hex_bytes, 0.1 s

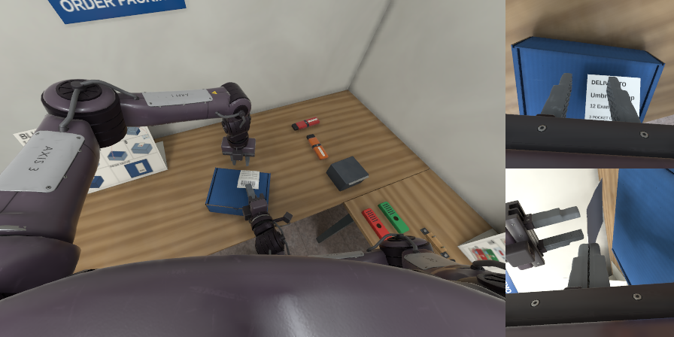R -14 592 293, -30 21 93, -2 97 -22, 0. L -46 589 403, 1 100 3, 100 -1 -9, 40. Base. Head 0 57. Camera 755, 0 84 54, 100 0 0

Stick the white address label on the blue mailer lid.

77380D82080B823804FFF8007FC80780B804812A3E800800800800800
